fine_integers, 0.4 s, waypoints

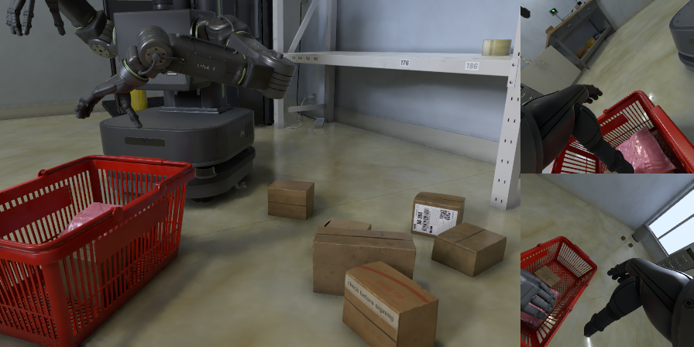R 543 10 515, 0 0 -100, 100 0 0, 81, tips 13 -10 103, 18 89 104, 3 90 105, -11 90 102, -24 88 86. L 499 115 319, 2 -17 -99, -12 98 -17, 81, tips 13 25 95, 18 -103 95, 4 -104 96, -11 -104 93, -24 -100 76. Camera 1260 734 483, -90 -32 -30, -33 94 -2
54334,990,51543,-22217,-22207,44,8060,1252,-1035,10329,1775,8898,10428,330,8962,10528,-1055,8989,10218,-2367,8784,8577,49872,11502,31922,-1903,31119,-2627,8060,1259,2479,9496,1758,-10330,9542,365,-10414,9650,-1061,-10398,9332,-2419,-10039,7552

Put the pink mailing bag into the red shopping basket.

done
